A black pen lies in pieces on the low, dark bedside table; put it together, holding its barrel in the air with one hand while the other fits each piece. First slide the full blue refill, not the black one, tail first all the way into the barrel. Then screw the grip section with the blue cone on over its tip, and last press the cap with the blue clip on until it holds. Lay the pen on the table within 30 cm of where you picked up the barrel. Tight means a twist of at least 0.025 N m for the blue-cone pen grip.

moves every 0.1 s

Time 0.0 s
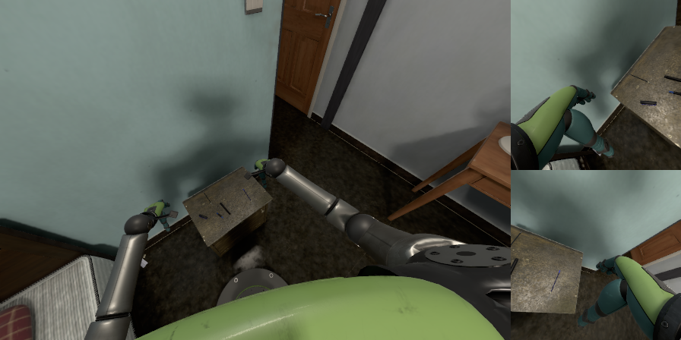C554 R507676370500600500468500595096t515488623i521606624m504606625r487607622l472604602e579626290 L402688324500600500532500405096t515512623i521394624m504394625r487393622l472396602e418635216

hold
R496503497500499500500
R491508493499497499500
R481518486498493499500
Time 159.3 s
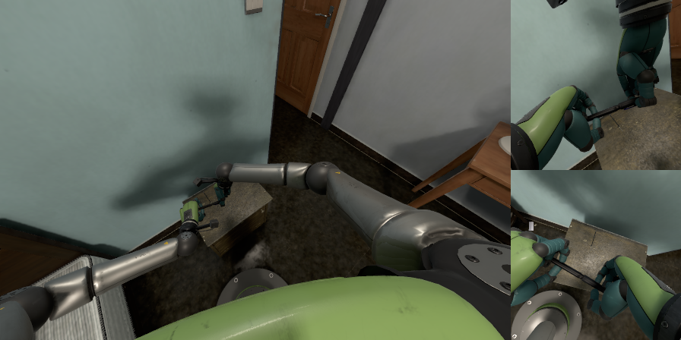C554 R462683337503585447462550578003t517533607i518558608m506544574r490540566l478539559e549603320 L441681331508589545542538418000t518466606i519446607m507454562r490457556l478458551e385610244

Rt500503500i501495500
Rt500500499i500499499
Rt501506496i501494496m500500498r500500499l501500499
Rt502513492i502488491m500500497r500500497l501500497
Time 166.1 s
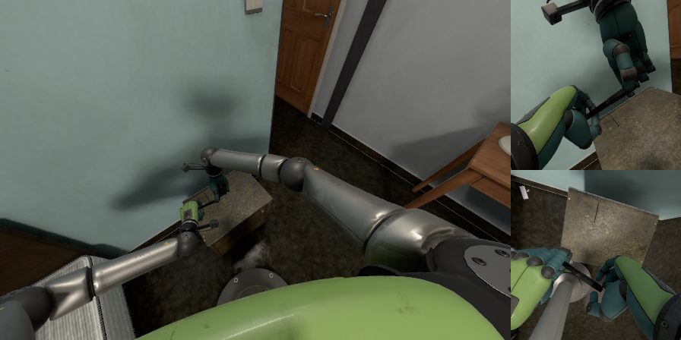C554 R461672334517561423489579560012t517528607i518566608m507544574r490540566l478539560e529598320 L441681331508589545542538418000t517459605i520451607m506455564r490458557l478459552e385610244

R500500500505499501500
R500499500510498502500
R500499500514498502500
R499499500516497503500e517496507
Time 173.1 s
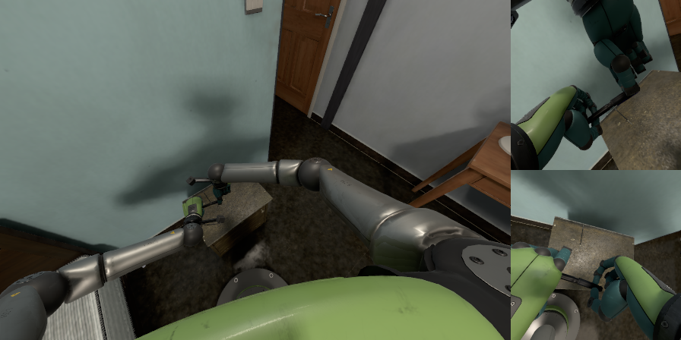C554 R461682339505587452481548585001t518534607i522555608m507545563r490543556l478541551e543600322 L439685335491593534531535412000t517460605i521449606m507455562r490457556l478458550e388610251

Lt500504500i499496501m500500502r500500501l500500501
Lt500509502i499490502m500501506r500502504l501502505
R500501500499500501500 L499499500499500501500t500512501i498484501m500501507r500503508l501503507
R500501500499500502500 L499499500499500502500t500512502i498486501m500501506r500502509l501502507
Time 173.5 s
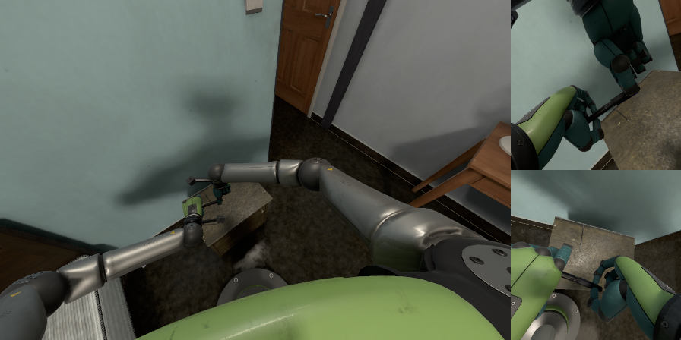C554 R461682339504587451480548585001t519534607i522555608m507545563r490543556l478541551e543601322 L438685335491594534531535412006t517469606i519439608m507456566r490459559l479460554e388610251

R501501500499500502500 L500499499t500507500m499500506
R500501500499500502500 L502498498500500499500t500502500i499498500m499500505r500500502l500501502
R500501500499500503500 L501497497m500500504r500500501l500500501
R500501500499500503500 L500498497500499499500t500499500l500500501
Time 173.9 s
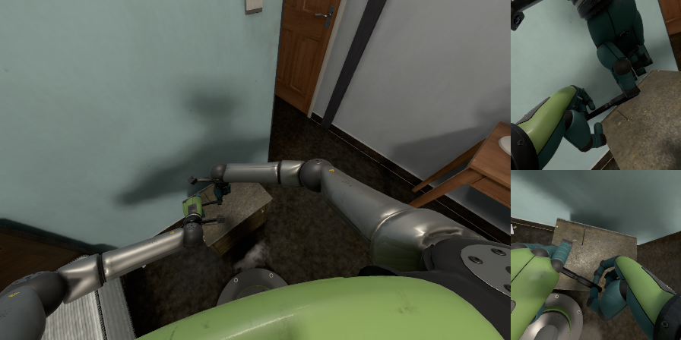C554 R461683339502587450479549585001t520534606i522555609m507545563r490543556l478541551e544601321 L439684334490594534531535411016t517475606i517431608m506456573r490460565l479461559e388610251

R500501500499500502500 L500498497500499498500
R500501500499500502500 L501498497501500498500
R500501500499500502500 L501498497501500498500t500499500i500501499e497497500
L502498498501500497500
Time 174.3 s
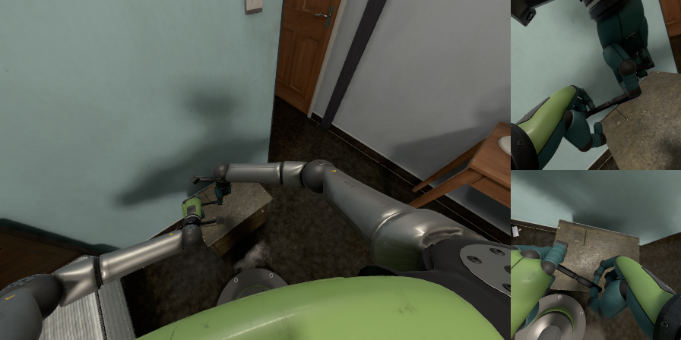C554 R461683339499586449477550584001t520534606i522555609m507545563r490543556l478541551e546602321 L439683332493594534532535412015t517474606i517432608m506456574r490460566l479461559e387609250

L501498499
L500499499500500499500i500501500
hold
hold
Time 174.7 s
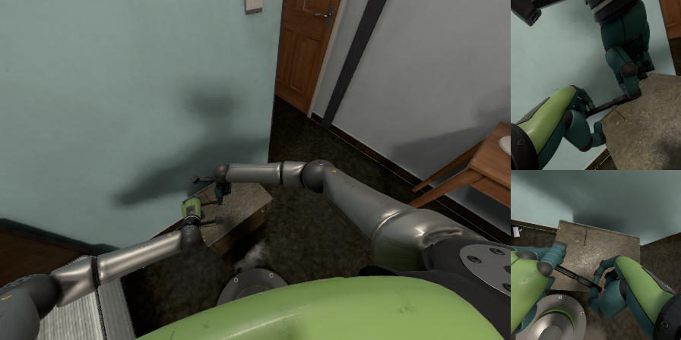C554 R461683339498586449477550584001t520534606i522555608m507545563r490543556l478541551e546602321 L439683332495594535533534412014t517473606i517433608m506456574r490460566l479461559e386609250

hold
hold
hold
hold
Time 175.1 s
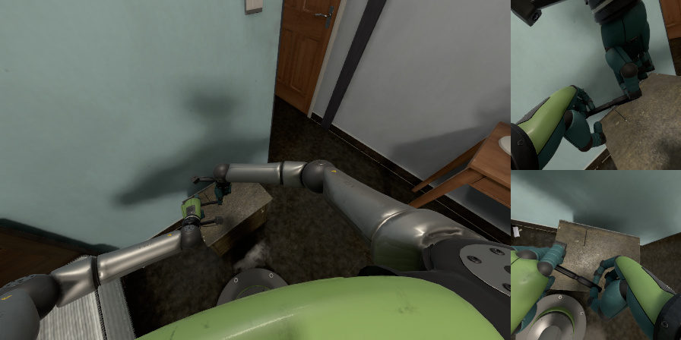C554 R461683339498586449477550584001t520534606i522555609m507545563r490543556l478541551e546602321 L439682332495594535533534412014t517473606i517433608m506456574r490460566l479461559e386609250

hold
hold
hold
hold
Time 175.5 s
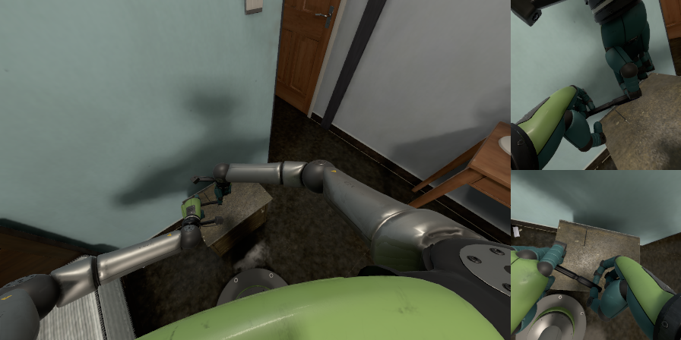C554 R461683339498586449477550584001t520534606i522555609m507545563r490543556l478541551e546602321 L439682332495594535533534412014t517473606i517433608m506456574r490460566l479461559e386609250

hold
hold
hold
hold
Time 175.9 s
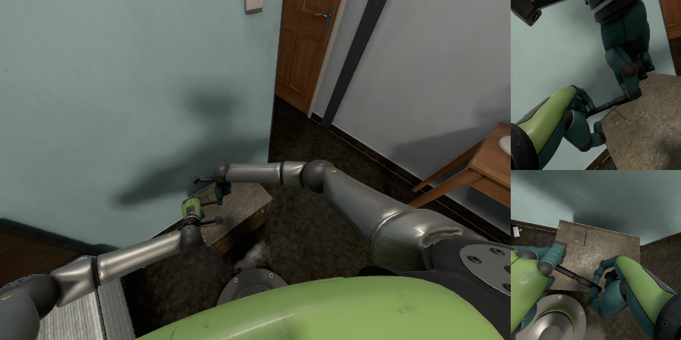C554 R461683339498586449477550584001t520534606i522555609m507545563r490543556l478541551e546602321 L439682332495594535533534412014t517473606i517433608m506456574r490460566l479461559e386609250

hold
hold
hold
hold
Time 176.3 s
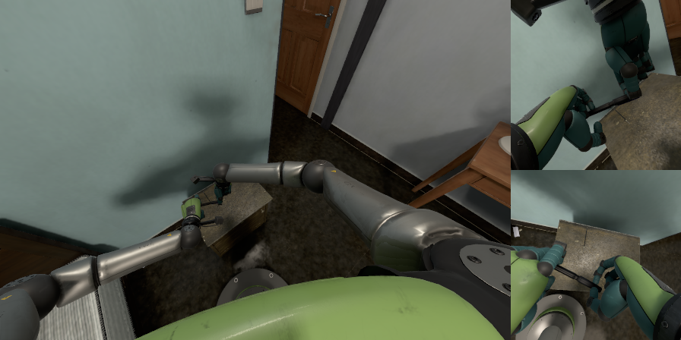C554 R461683339498586449477550584001t520534606i522555609m507545563r490543556l478541551e546602321 L439682332495594535533534412014t517473606i517433608m506456574r490460566l479461559e386609250

hold
hold
hold
hold
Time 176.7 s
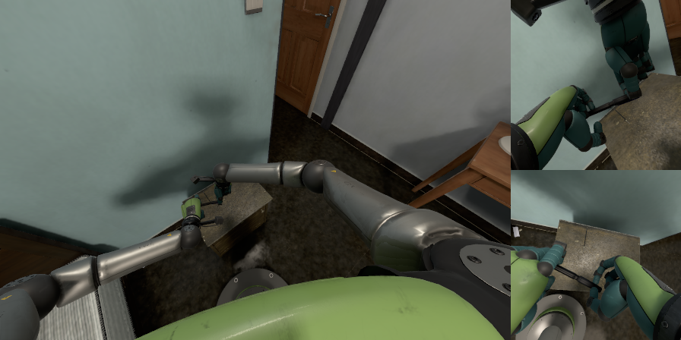C554 R461683339498586449477550584001t520534606i522555609m507545563r490543556l478541551e546602321 L439682332495594535533534412014t517473606i517433608m506456574r490460566l479461559e386609250

hold
hold
hold
hold
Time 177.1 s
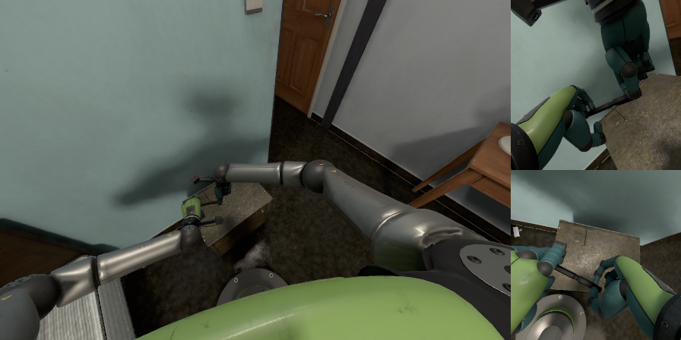C554 R461683339498586449477550584001t520534606i522555609m507545563r490543556l478541551e546602321 L439682332495594535533534412014t517473606i517433608m506456574r490460566l479461559e386609250

hold
hold
hold
hold
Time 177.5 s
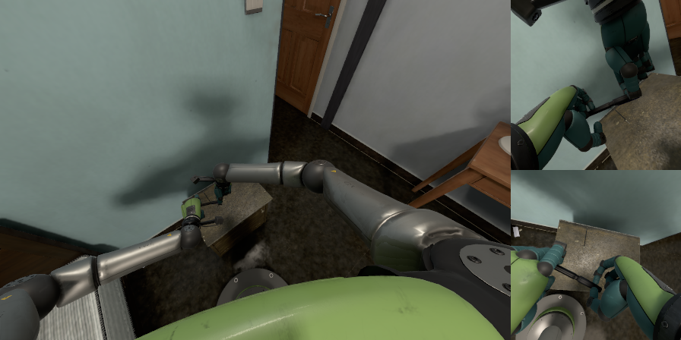C554 R461683339498586449477550584001t520534606i522555609m507545563r490543556l478541551e546602321 L439682332495594535533534412014t517473606i517433608m506456574r490460566l479461559e386609250

hold
hold
hold
L498499502500502500500
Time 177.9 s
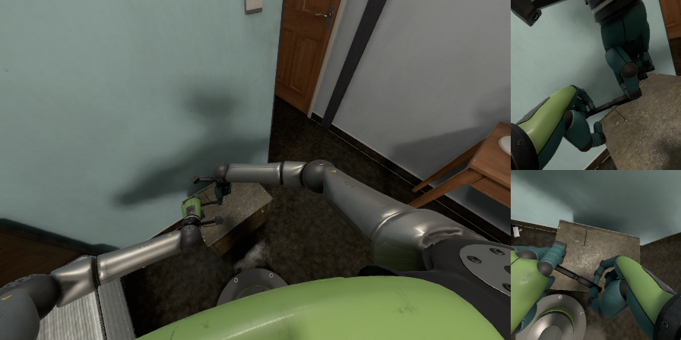C554 R461683339498586449477550584001t520534606i522555609m507545563r490543556l478541551e546602321 L439682332495594535533534412014t517473606i517433608m506456574r490460566l479461559e386609250

L497498504500504500500
L494497504500505500500
L493496502500506500500
L494496501500505500500
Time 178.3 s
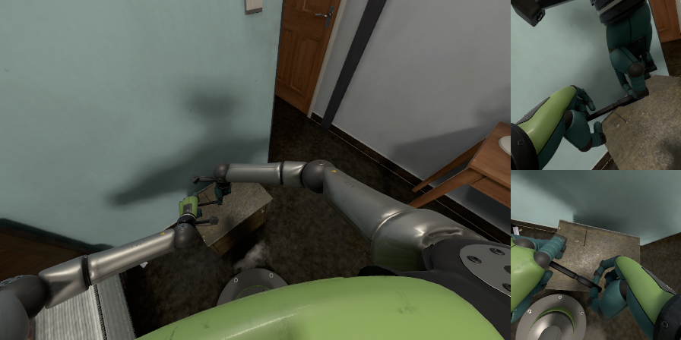C554 R461683339498586449477550584001t520534606i522555609m507545563r490543556l478541551e546602321 L437681333497594535526534410014t517473606i517433608m506456574r490460566l479461559e383606249

L496497500500504500500
L498499500
hold
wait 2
Lt500497500i500503500
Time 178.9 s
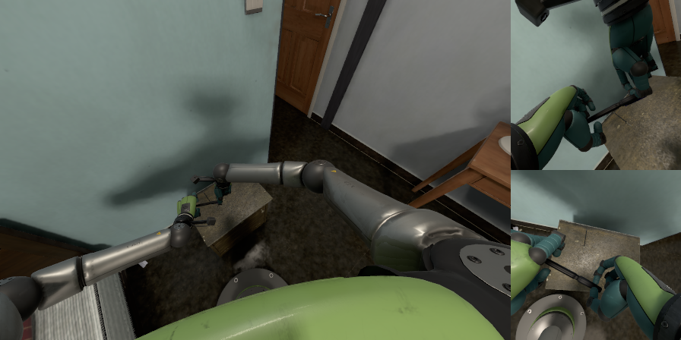C554 R461683339498586449477550584001t520534606i522555609m507545563r490543556l478541551e546602321 L436681334499594535523534409014t517473606i517433608m506456574r490460566l479461559e382604248

Rt502511495i499488491 Lt500496500i500505500
Lt500496500
Lt500497500i500505500
Ri500489493 Lt500498500i500505500
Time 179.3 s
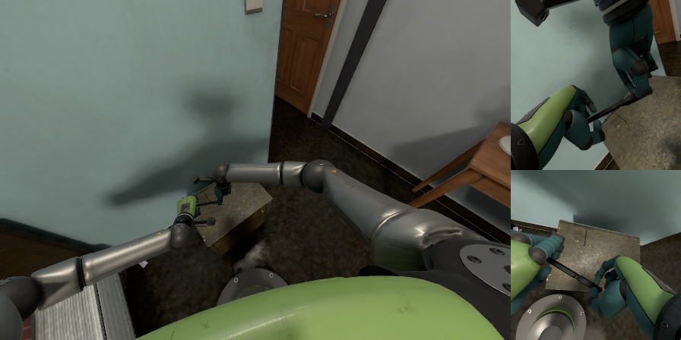C554 R461683339498586449477550584001t520534606i520555608m507545563r490543556l478541551e546602321 L436681334499594535523534409007t517469606i518439608m507456574r490460566l479461559e382604248

Lt500498500i500505500
Lt500498500i500505500
Lt500497500i500505500
Ri499488492 Lt500497500i500505500
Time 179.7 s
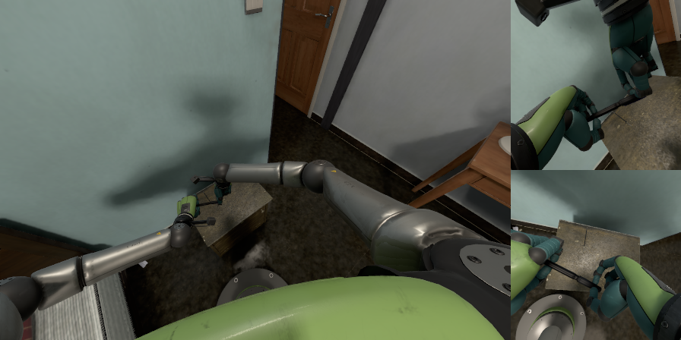C554 R461683339498586449477550584001t520534607i522555608m507545563r490543556l478541551e546602321 L436681334499594535523534409001t517466607i518444609m507456574r490460566l479461559e382604248

Lt500499500i500501500
Lt501497498i501504497m500500499r500500499l500500499
Ri502490493 Lt501493495i502508494m500500497r500500497l501500497
Lt501490494i502511493
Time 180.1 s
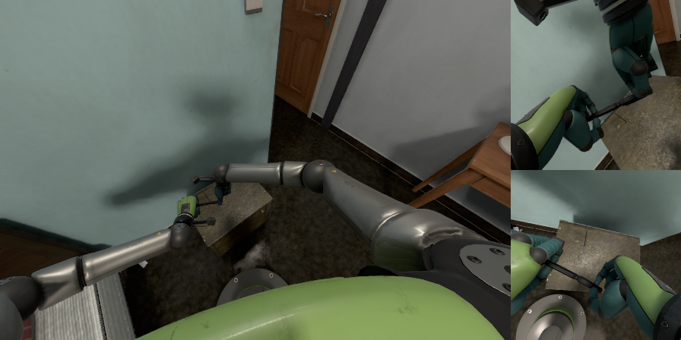C554 R461683339498586449477550584001t520534607i519555608m507545563r490543556l478541551e546602321 L436681334499594535523534409000t518465606i519445607m507456572r490460564l479461558e382604248

Lm500500497r500500497
Lt501490496i502510495m500500497r500500497l501500498
Lm500500497l500500498
Lm500500497r500500497l500500498
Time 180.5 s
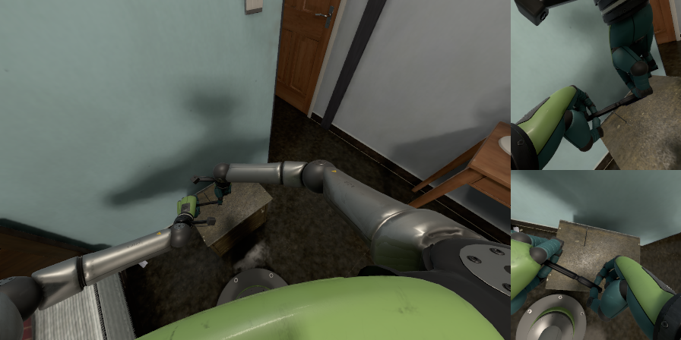C554 R461683339498586449477550584001t520534607i519555608m507545563r490543556l478541551e546602321 L436681334499594535523534409000t518464606i519446608m507456568r491460561l479461555e382604248

Lt501490495m500500497r500500497l500500498
hold
Li502510494m500500497r499499497l500499498
hold
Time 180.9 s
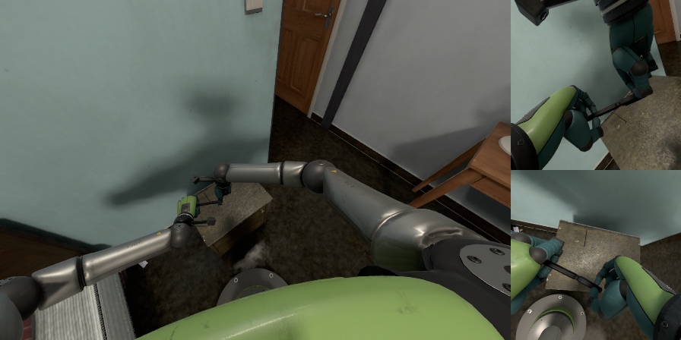C554 R461683339498586449477550584001t520534607i519555608m507545563r490543556l478541551e546602321 L436681334499594535523534409000t518464606i519446608m507456565r490459558l479460553e382604248

hold
Lm500499498r500499499l500499499
hold
hold
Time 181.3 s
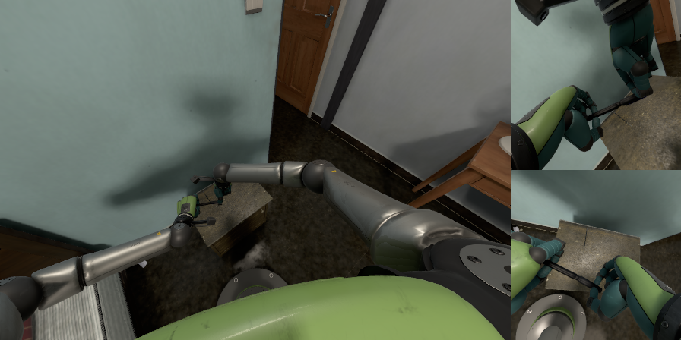C554 R461683339498586449477550584001t520534607i519555608m507545563r490543556l478541551e546602321 L436681334499594535523534409000t518464606i520446608m507455562r490458556l478459551e382604248

Lr500498499l500499499
hold
hold
Rt501511495
hold
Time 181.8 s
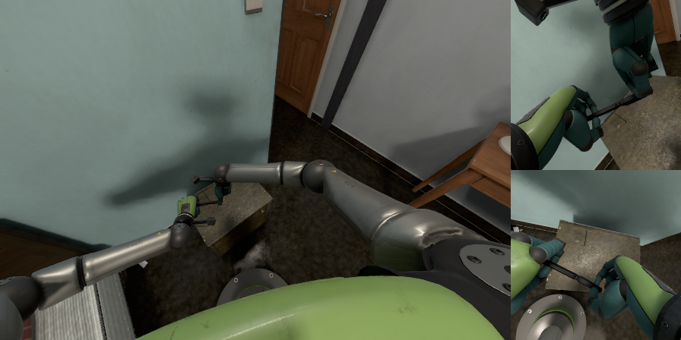C554 R461683339498586449477550584001t520534607i519555608m507545563r490543556l478541551e546602321 L436681334499594535523534409000t518464605i520446608m507455562r490457556l478458551e382604248

hold
hold
hold
hold
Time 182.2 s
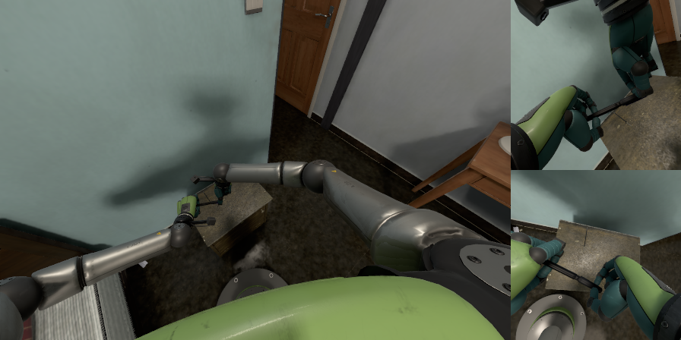C554 R461683339498586449477550584001t519534607i519555608m507545563r490543556l478541551e546602321 L436681334499594535523534409000t518464605i520446608m507455562r490457556l478458551e382604248

hold
hold
hold
hold
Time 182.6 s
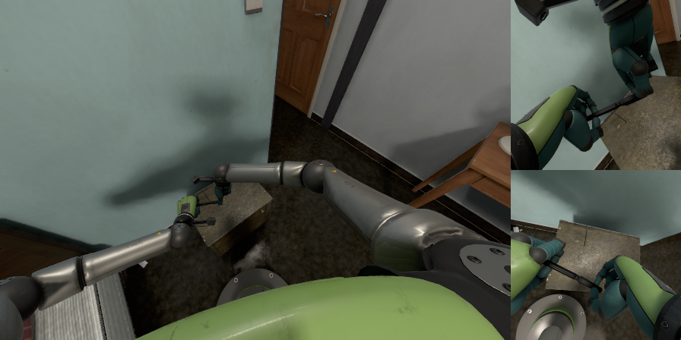C554 R461683339498586449477550584001t519534607i519555608m507545563r490543556l478541551e546602321 L436681334499594535523534409000t518464605i520446608m507455562r490457556l478458551e382604248

hold
hold
Lt502491496
Lt501496498i500505497
